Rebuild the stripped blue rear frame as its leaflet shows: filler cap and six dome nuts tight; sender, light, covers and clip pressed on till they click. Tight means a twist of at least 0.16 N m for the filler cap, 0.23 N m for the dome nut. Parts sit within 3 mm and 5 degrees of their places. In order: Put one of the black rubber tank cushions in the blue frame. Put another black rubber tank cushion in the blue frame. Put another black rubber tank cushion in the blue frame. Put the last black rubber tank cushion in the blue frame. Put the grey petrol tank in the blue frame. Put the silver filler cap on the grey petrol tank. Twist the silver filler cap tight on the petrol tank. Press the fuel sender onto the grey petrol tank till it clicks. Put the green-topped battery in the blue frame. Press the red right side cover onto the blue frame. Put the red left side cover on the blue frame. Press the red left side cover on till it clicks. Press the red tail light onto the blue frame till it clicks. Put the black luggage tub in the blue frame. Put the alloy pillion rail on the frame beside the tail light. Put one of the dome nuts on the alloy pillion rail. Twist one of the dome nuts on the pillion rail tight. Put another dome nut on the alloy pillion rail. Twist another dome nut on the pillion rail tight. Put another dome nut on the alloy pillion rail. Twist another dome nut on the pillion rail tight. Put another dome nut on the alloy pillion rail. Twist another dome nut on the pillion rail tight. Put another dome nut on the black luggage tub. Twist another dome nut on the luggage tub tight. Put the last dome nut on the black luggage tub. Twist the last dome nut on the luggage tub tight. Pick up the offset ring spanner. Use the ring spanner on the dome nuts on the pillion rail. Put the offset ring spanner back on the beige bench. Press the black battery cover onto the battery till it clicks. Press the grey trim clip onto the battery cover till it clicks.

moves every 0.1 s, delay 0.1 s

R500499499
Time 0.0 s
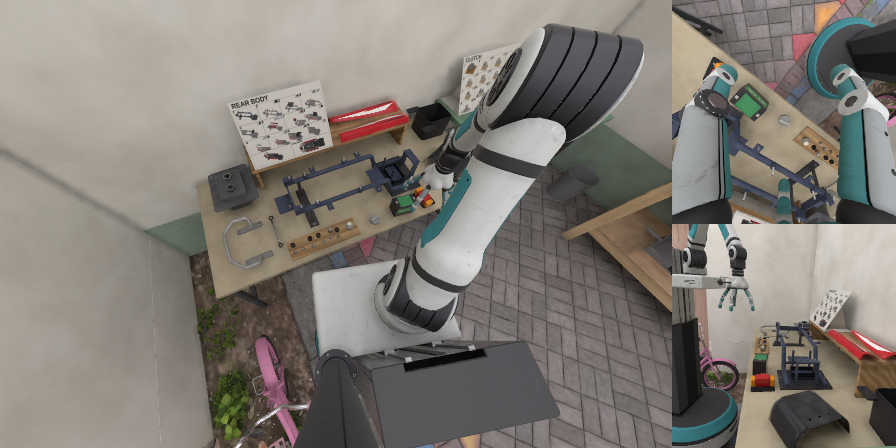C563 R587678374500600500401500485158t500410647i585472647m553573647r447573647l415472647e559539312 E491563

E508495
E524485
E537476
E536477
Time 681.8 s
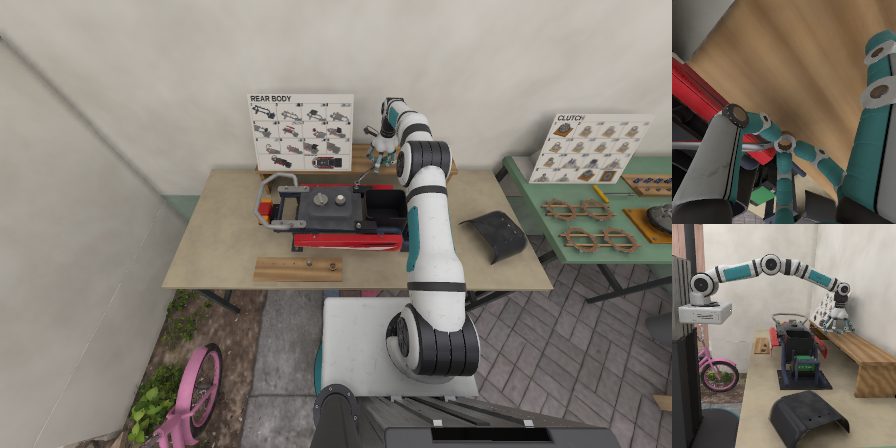C557 R551675447499600502600502492020t500481633i612464629m512515633r491514632l443481647e549588346 E500557

R502509499499501501500
R501502498502500499500
R500499497502500498500
R500499498502500498500
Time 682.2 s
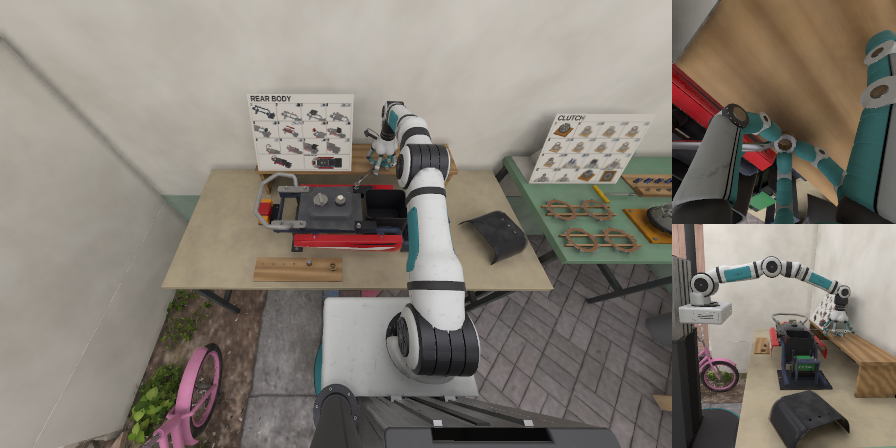C557 R552679446498600501600502491020t500481633i612464629m512515633r491514632l443481647e549590347 E500557

R500501500
R501501500
R500500500500499500500
R499499500500498500500
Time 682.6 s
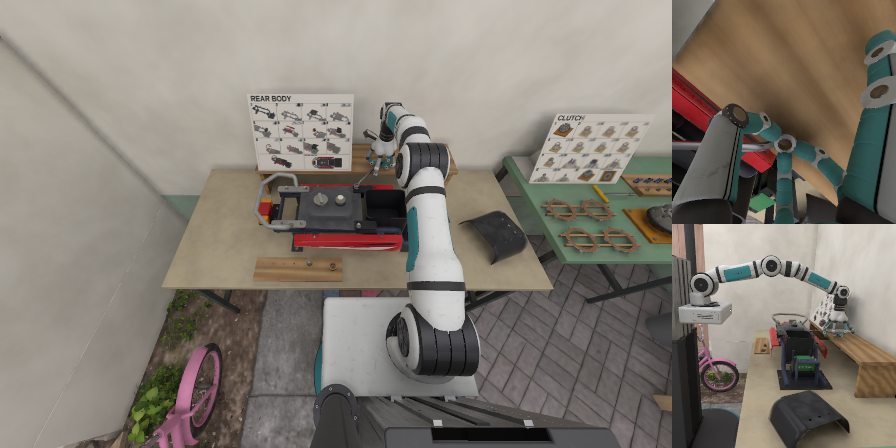C557 R551680447500600502600501491020t500481633i612464629m512515633r491514632l443481647e549589347 E500557

R500499499
R502499497500501500500
R504498496500503501500
R504498494500505501500
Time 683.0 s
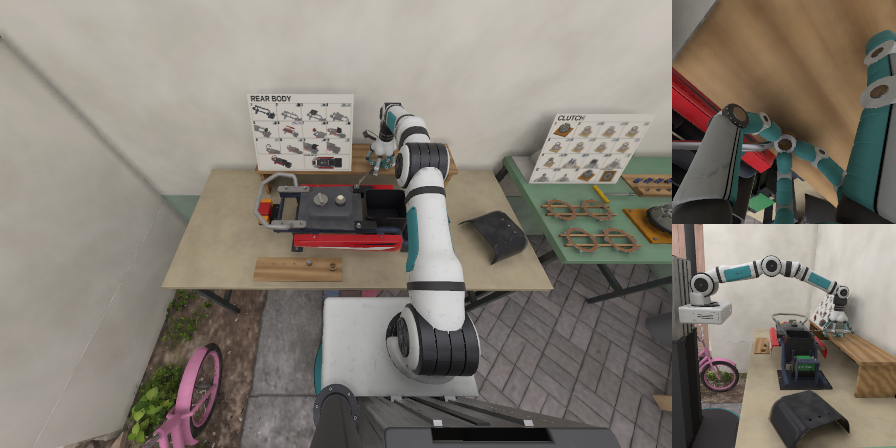C557 R551680447500600503600500491020t500481633i612464629m512515633r491514632l443481647e548589347 E500557

R504499494500504500500
R503498496
R500499499500499500500
R497499501500496500500
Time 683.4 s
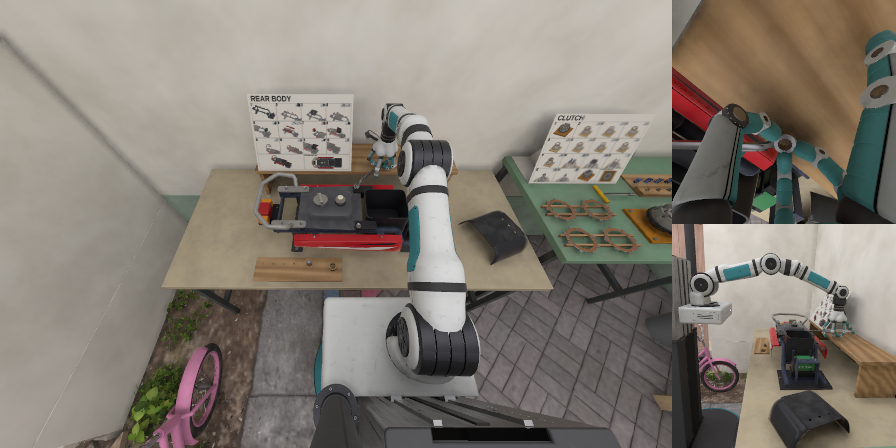C557 R553680446500600503599500487020t500481633i612464629m512515633r491513632l443481647e549587346 E500557

R498500501500497501500
R500501499500500501500
R502500498
hold
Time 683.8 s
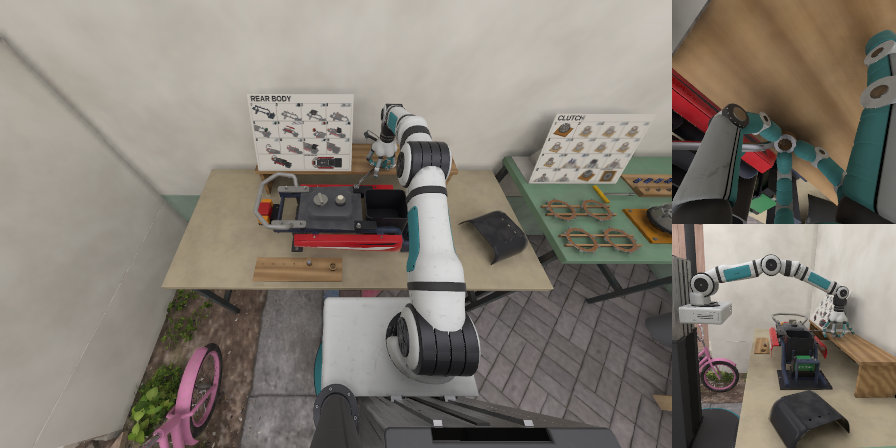C557 R552680446499600503599501489020t500481633i612464629m512515633r491514632l443481647e549588346 E500557

hold
hold
R507499491500507500500
R514499484499514500500
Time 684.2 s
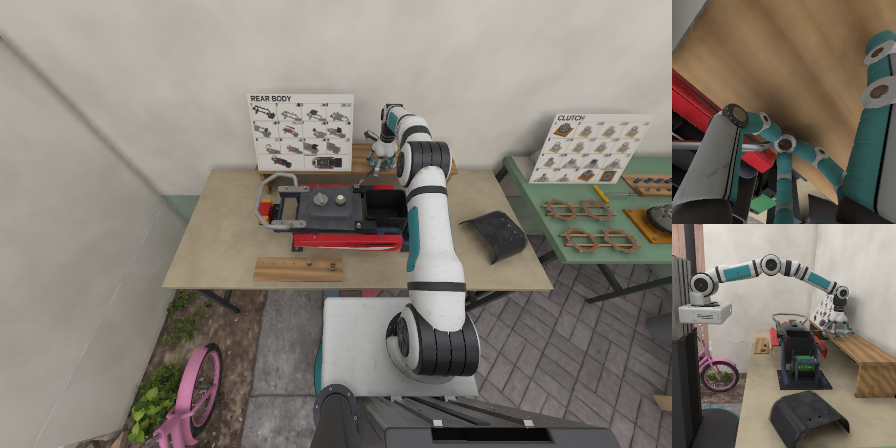C557 R552680446499600503599501488020t500481633i612464629m512515633r491514632l443481647e549588346 E500557

R516498480500516501500
R514498480500516501500
R513498479500516500500
R512499478499516500500
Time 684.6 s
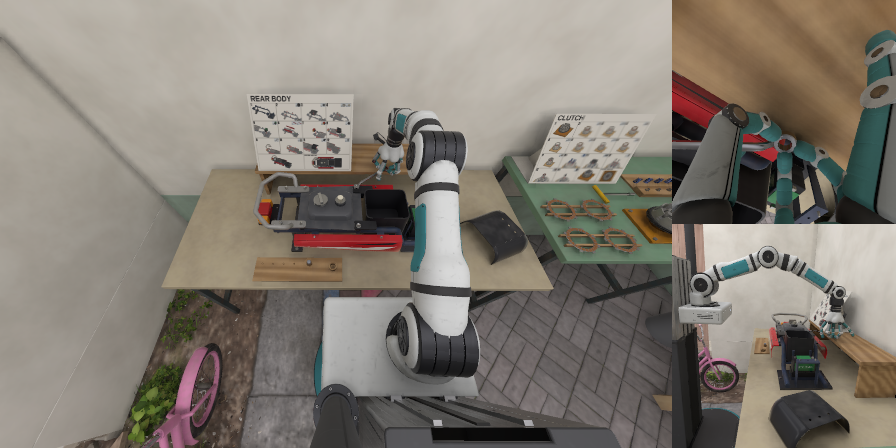C557 R559680437500600503593501462020t500481633i612464629m512515633r491514632l443481647e552577341 E500557

R511498478499516500500
R510498477500516500500
R508498476500516500500
R507498477499514500500
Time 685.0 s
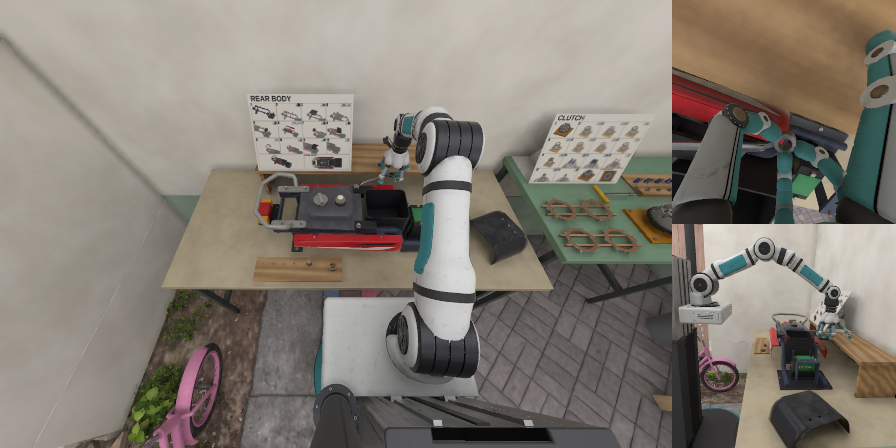C557 R563680429500600503583501444020t500481633i612464629m512515633r491514632l443481647e553571338 E500557

R504499485499509500500
R501498495500503500500
R499498504500496500500
R497498509500492500500
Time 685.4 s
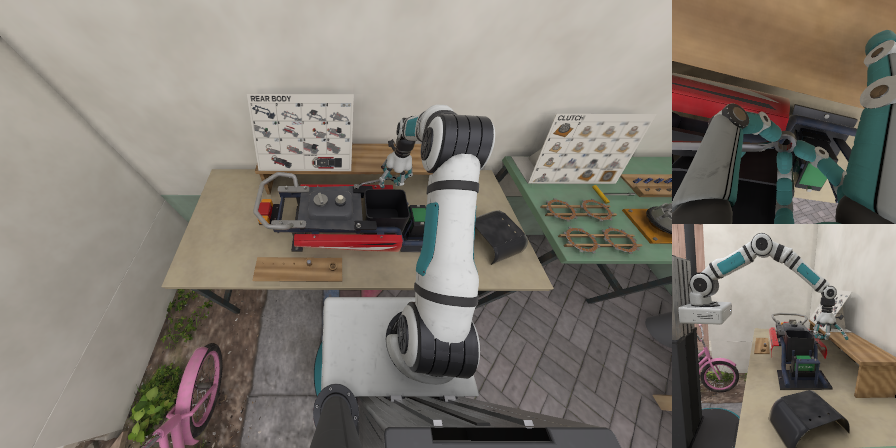C557 R564680425501600503576501436020t500481633i612464629m512515633r491513632l443481647e554566335 E500557

R497499510500492500500
R497499509500493500500
R498499506500495500500
hold
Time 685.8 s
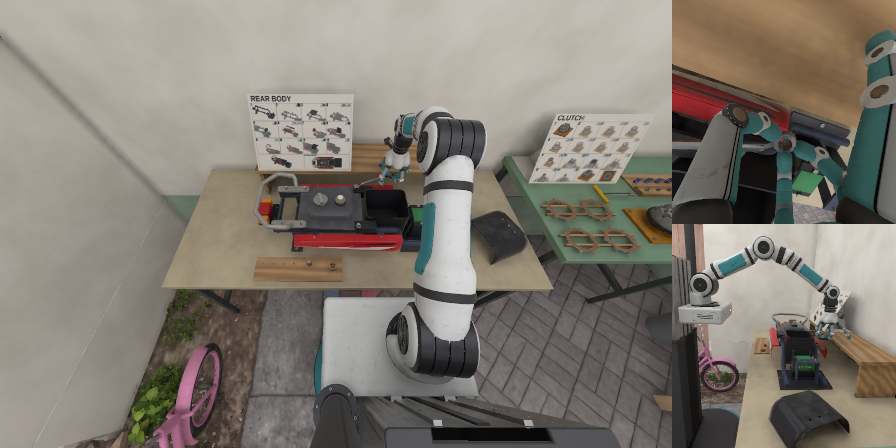C557 R563680429501600502583501444020t500481633i612464629m512515633r491513632l443481647e553570337 E500557

hold
hold
R500500501500498502500
R499501504499496504500
R498501506499496503500
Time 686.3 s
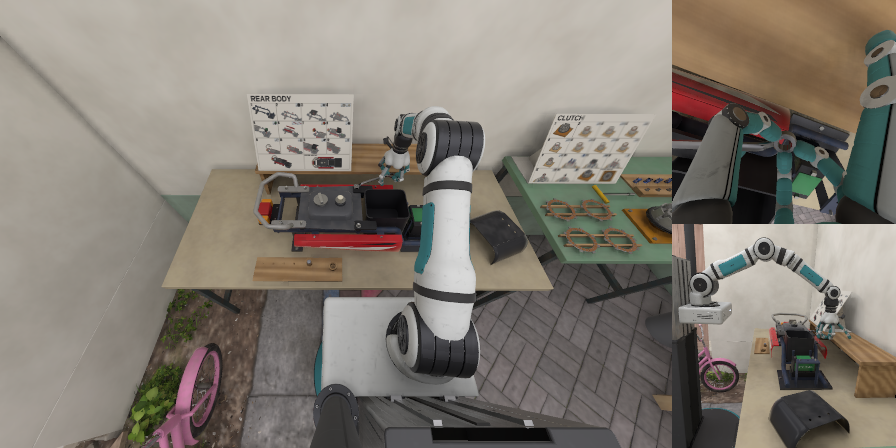C557 R562681431498600502585502447020t500481633i612464629m512515633r491513632l443481647e554572339 E500557

R499500505499496502500
R501498497499501502500
R504498490499505503500
R502498496500502503500
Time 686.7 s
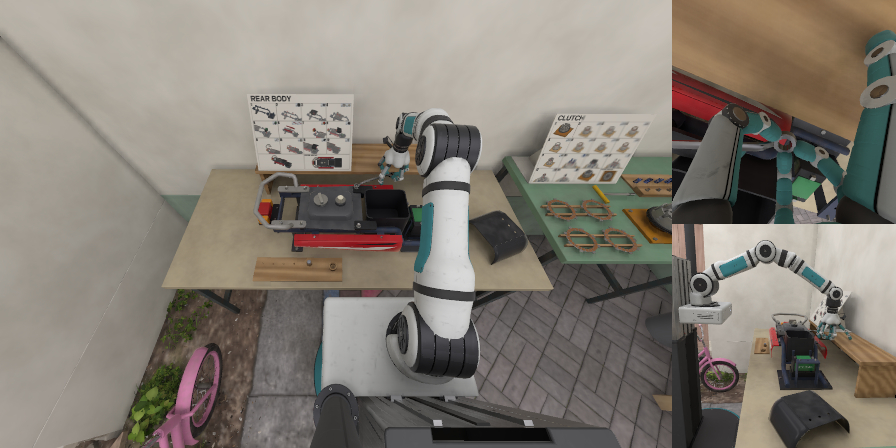C557 R562681431496600500585504448020t500481633i612464629m512515633r491513632l443481647e554574339 E500557

R499498505499497503500
R499498504499498502500
R501496498499500502500
R502494496500501501500
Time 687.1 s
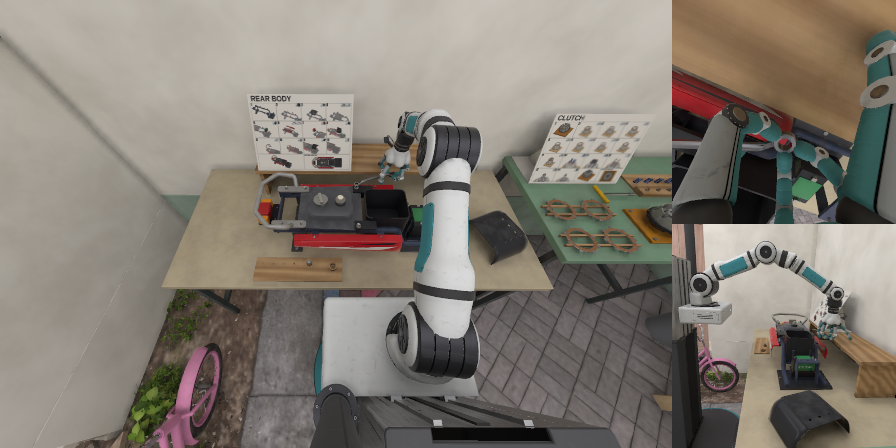C557 R562680431492600499585506448020t500481633i612464629m512515633r491513632l443481647e556574340 E500557

R501495498
R500497499
hold
hold
R498488494500495501500
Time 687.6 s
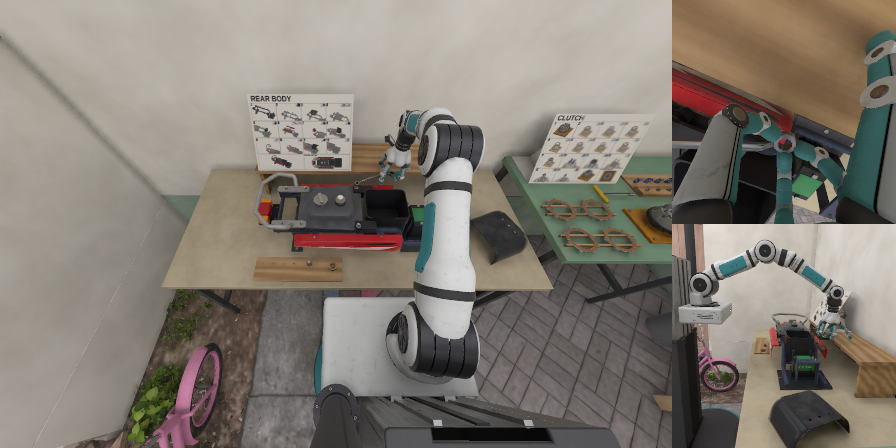C557 R562679431492600499585506448020t500481633i612464629m512515633r491513632l443481647e555574339 E500557

R494476488501488500500
R488467480502480500500
R483466473502473500500
R480469468502467500500
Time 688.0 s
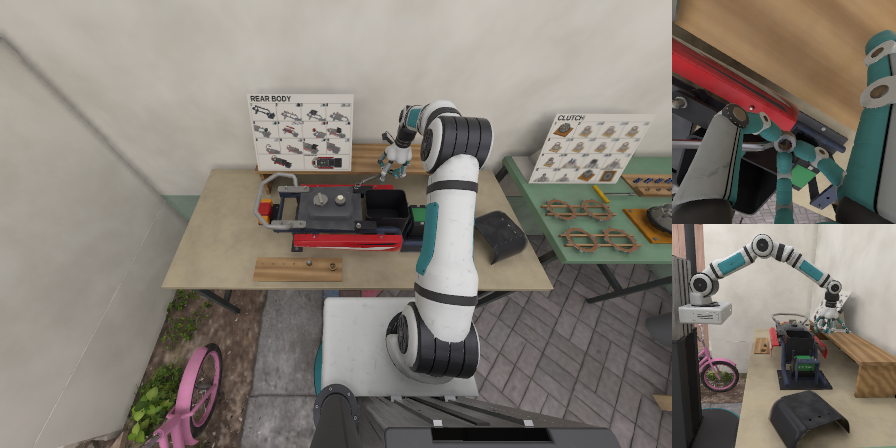C557 R559671426492600499593507463020t500481633i612464629m512515633r491513632l443481647e554566334 E500557

R478475465502463500500
R477484464502462500500
R476491463502462499500
R477495463502462499500
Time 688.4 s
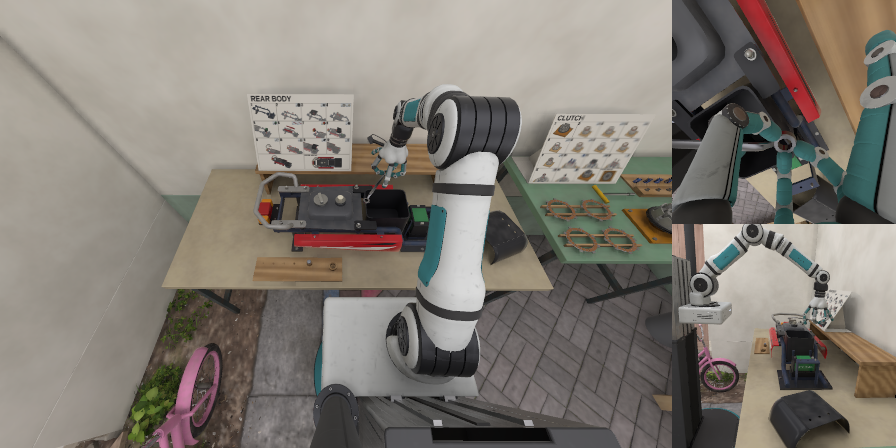C557 R550661413493600500599507514020t500481633i612464629m512515633r491513632l443481647e549551323 E500557

R477497464501461500500
R477499464501461500500
R477499464501462500500
R477498464501462500500
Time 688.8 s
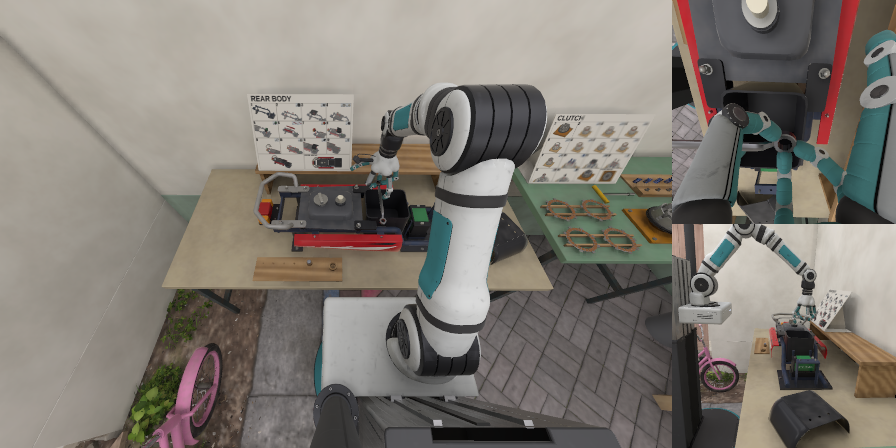C557 R540660398495600500575504566020t500481633i612464629m512515633r491513632l443481647e545543312 E500557

R477499464501462500500
R478499463501462500500
R478499463501462499500
R477499464501462499500
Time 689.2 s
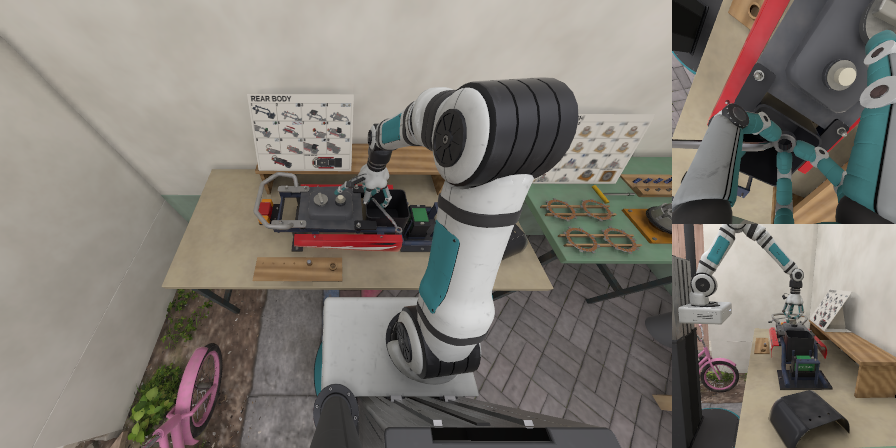C557 R529660383496600500528501596020t500481633i612464629m512515633r491513632l443481647e542537301 E500557

R477499464500462500500
R478499464500462500500
R478499464500462500500
R477499464500461499500
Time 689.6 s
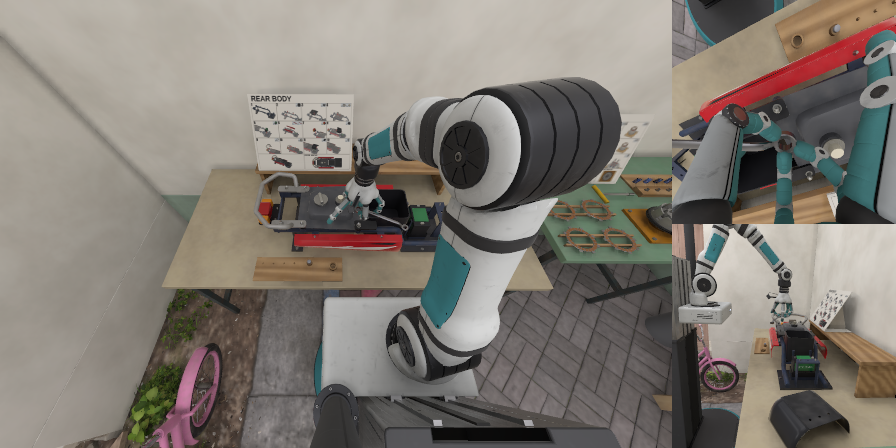C557 R518660366498600500465500594020t500481633i612464629m512515633r491513632l443481647e539532289 E500557

R477499464500461499500
R478502464500462500500
R478506464500462500500
R478512464500462500500
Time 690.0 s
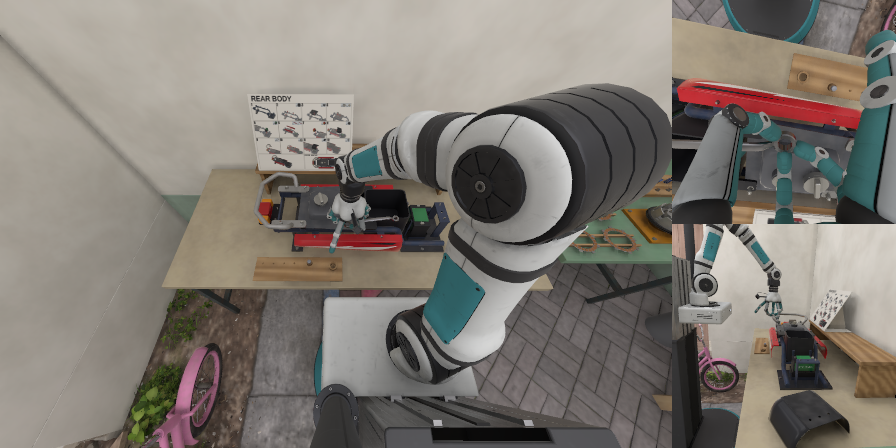C557 R508661351499600499420500560020t500481633i612464629m512515633r491513632l443481647e538530281 E500557

R478516465500464500500
R481518470499469500500
R485518476499474500500
R491517484500483500500
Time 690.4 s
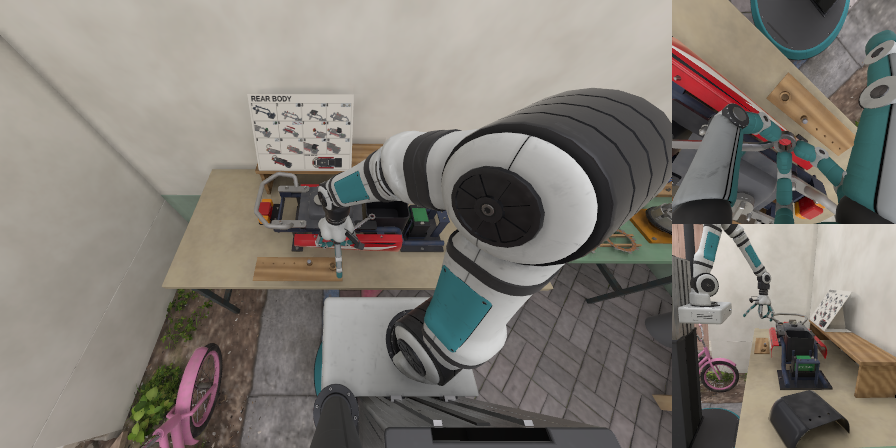C557 R499667339500600499402501518020t500481633i612464629m512515633r491513632l443481647e536530280 E500557

R496514491500491500500
R499510496
R500507499
hold
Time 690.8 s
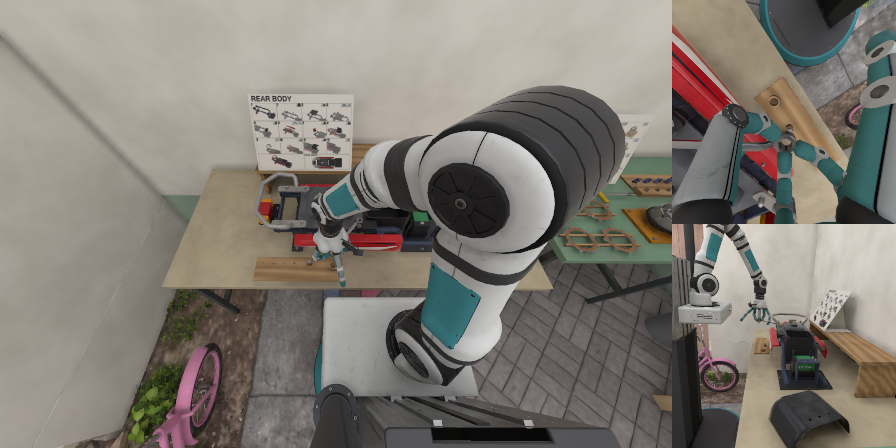C557 R496674334501600499400501501020t500481633i612464629m512515633r491513632l443481647e532532284 E500557

R501501499
hold
hold
hold
R501504500502500499500
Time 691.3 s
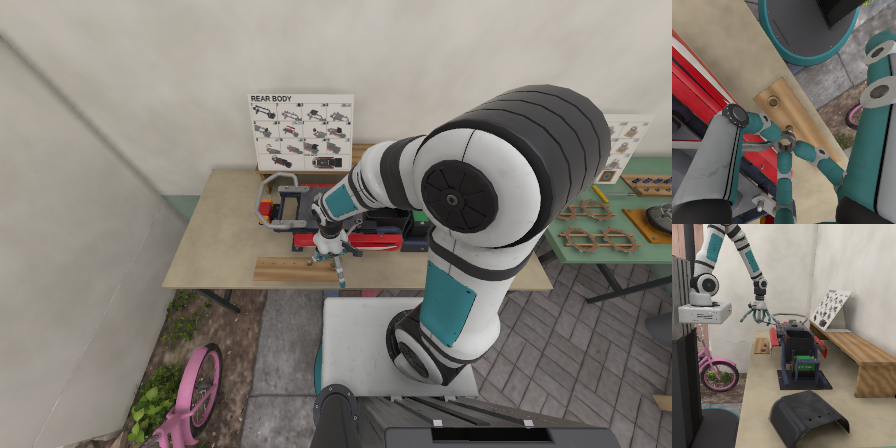C557 R496675334501600499400501501020t500481633i612464629m512515633r491513632l443481647e532532284 E500557

R501510500503500498500
R501508500501500499500
R501502500499500502500
R502499500498500502500
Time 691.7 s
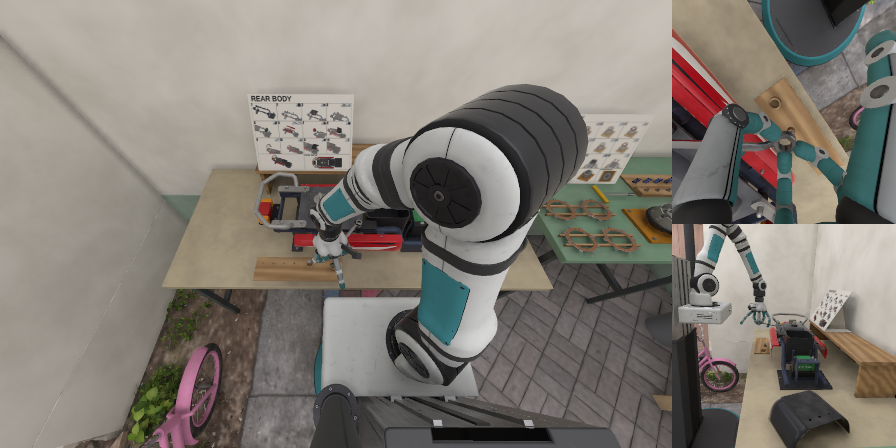C557 R496678334502600500400502501020t500481633i612464629m512515633r491513632l443481647e530533286 E500557

R502500499498500502500
R501501499
R501501499
R502501498500499500500
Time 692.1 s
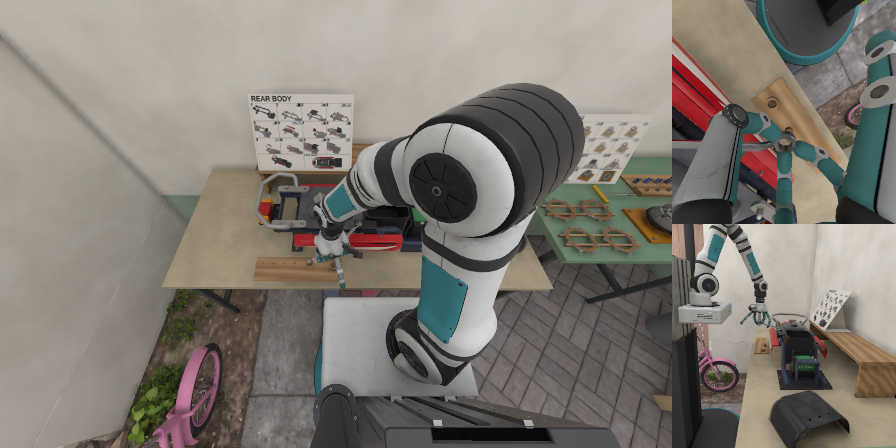C557 R496679334499600498400499501020t500481633i612464629m512515633r491513632l443481647e530533287 E500557

R504500497500497500500
R503499499500498500500
R500498501500501500500
R497499503500504500500
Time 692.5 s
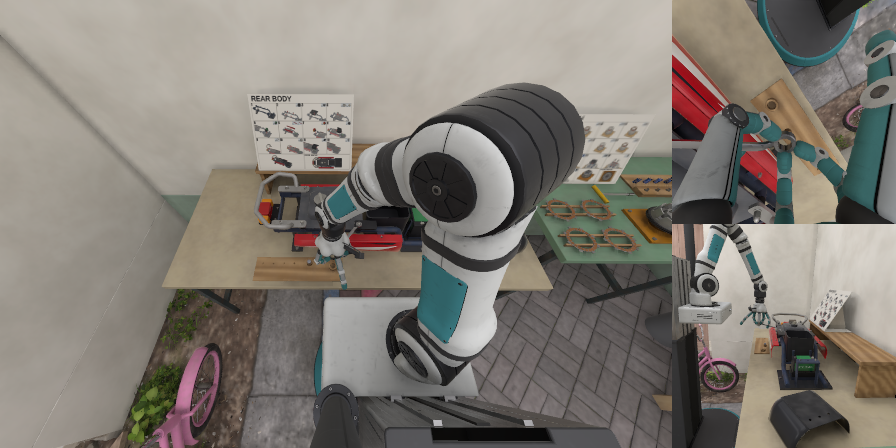C557 R497679334499600497400499499020t500481633i612464629m512515633r491513632l443481647e530533287 E500557

R496499504500505500500
R497499503500504500500
R499499502
R503499500500498500500
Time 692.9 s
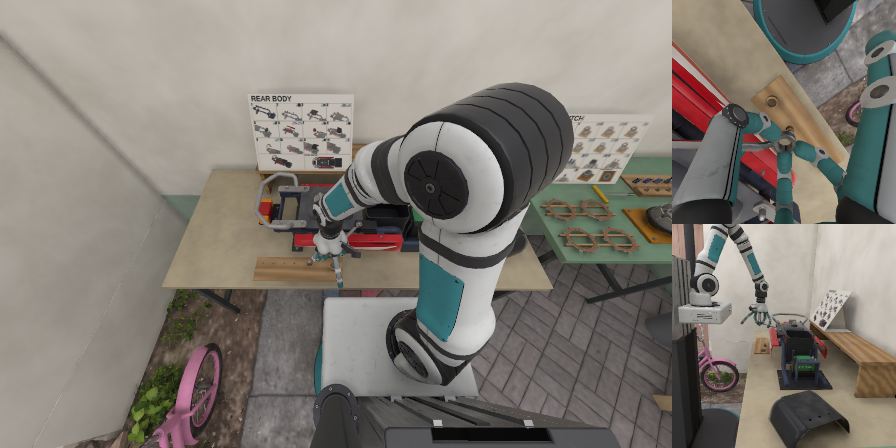C557 R495679335499600497400499505020t500481633i612464629m512515633r491513632l443481647e529533288 E500557

R505499497501496500500
R504500498
R501501499501500500500
R500500500500501499500
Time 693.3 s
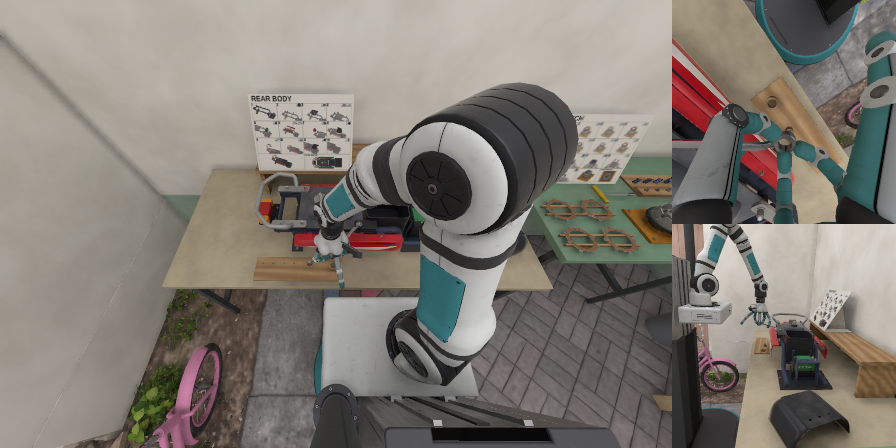C557 R496679335499600498400499502020t500481633i612464629m512515633r491513632l443481647e530533288 E500557

hold
hold
R495499506500506500500
R488499512500512500500
